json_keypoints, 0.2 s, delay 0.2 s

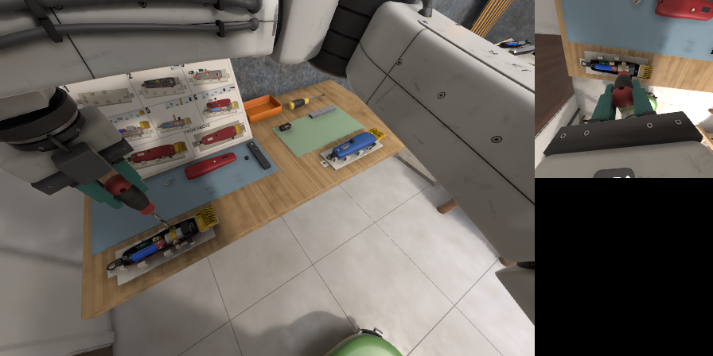R 747 291 1057, 1 0 -100, 33 -94 0, 31. Base. Head -28 54. Camera 506 161 1304, 51 -27 -81, -47 -88 0
{"arm": {"points": [745.5, 290.0, 1176.6, 738.1, 314.7, 1056.7, 755.2, 266.4, 1056.6]}, "base": [0.0, 0.0, 0.000], "head": [-0.488, 0.950]}

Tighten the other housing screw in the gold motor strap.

{"arm": {"points": [746.4, 293.5, 1171.2, 759.2, 312.2, 1051.1, 735.1, 273.1, 1051.3]}, "base": [0.0, 0.2, 0.000]}
